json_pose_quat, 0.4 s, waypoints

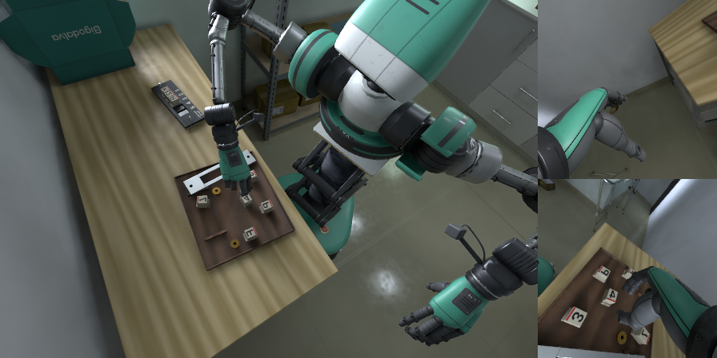R 457 -120 109, 0 0 -100, 34 94 0, 38, tips 15 20 124, 24 73 125, 7 73 125, -10 41 65, -21 39 59. L 383 416 176, 0 0 -100, -100 1 0, 96, tips 15 12 123, 21 -106 124, 4 -106 125, -13 -107 122, -28 -104 102. Base. Camera 697 163 786, -40 -30 -86, -72 69 9
{"right": {"position": [0.457, -0.120, 0.109], "rotation": [0.002, 0.170, 0.985, 0.000], "gripper": 0.038, "thumb": [0.015, 0.020, 0.124], "index": [0.024, 0.073, 0.125], "middle": [0.007, 0.073, 0.125], "ring": [-0.010, 0.041, 0.065], "little": [-0.021, 0.039, 0.059]}, "left": {"position": [0.383, 0.416, 0.176], "rotation": [0.002, 0.704, -0.710, 0.002], "gripper": 0.096, "thumb": [0.015, 0.012, 0.123], "index": [0.021, -0.106, 0.124], "middle": [0.004, -0.106, 0.125], "ring": [-0.013, -0.107, 0.122], "little": [-0.028, -0.104, 0.102]}, "base": [0.000, 0.000, 0.000]}

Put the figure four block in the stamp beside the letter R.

{"right": {"position": [0.454, -0.096, 0.082], "rotation": [-0.001, 0.108, 0.994, 0.003], "index": [0.024, 0.072, 0.125], "little": [-0.021, 0.040, 0.059]}, "left": {"position": [0.383, 0.416, 0.175]}}
